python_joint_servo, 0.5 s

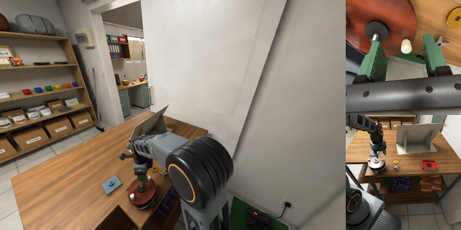R joints -13 8 115 0 57 -50, 449 88 978, 0 0 -100, 90 -45 0, 54. Torso joints 451. Base. Camera 45 127 1511, 80 -39 -46, -44 -90 1
arm.servo_j([-0.231, 0.138, 2.000, 0.001, 0.991, -0.879])
arm.gripper.move(0.054)
torso.move(0.451)
base.move(0.000, 0.000, 0.000)

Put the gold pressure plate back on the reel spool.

arm.servo_j([-0.053, 0.374, 1.783, 0.003, 0.970, -0.882])
arm.gripper.move(0.058)
